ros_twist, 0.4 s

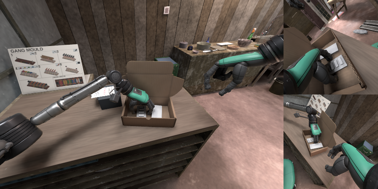R 463 -213 208, -17 19 -97, 74 67 1, 30, tips 15 24 124, 24 69 125, 6 69 125, -10 40 66, -21 39 60. L 493 49 29, 0 -1 -100, -11 99 -1, 61, tips 15 -8 124, 23 -84 125, 7 -84 125, -10 -40 66, -21 -39 60. Base. Head 6 32. Camera 146 9 424, 77 8 -63, 10 -100 -1

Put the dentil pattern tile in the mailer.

right_twist: {linear: {x: 0.000, y: 0.000, z: 0.000}, angular: {x: 0.00, y: 0.00, z: 0.00}}
right_gripper: {position: 0.030}
right_thumb: {thumb_x: 0.000, thumb_y: 0.000, thumb_z: 0.000}
right_index: {index_x: 0.000, index_y: 0.000, index_z: 0.000}
right_middle: {middle_x: 0.000, middle_y: 0.000, middle_z: 0.000}
right_ring: {ring_x: 0.000, ring_y: 0.000, ring_z: 0.000}
right_little: {little_x: 0.000, little_y: 0.000, little_z: 0.000}
left_twist: {linear: {x: 0.001, y: 0.000, z: 0.023}, angular: {x: 0.00, y: 0.00, z: 0.00}}
left_gripper: {position: 0.058}
left_thumb: {thumb_x: 0.000, thumb_y: -0.004, thumb_z: 0.000}
left_index: {index_x: 0.000, index_y: 0.000, index_z: 0.000}
left_middle: {middle_x: 0.000, middle_y: 0.000, middle_z: 0.000}
left_ring: {ring_x: 0.000, ring_y: 0.000, ring_z: 0.000}
left_little: {little_x: 0.000, little_y: 0.000, little_z: 0.000}
cmd_vel: {linear: {x: 0.000, y: 0.000}, angular: {z: 0.000}}
head: {pan: 0.00, tilt: 0.00}
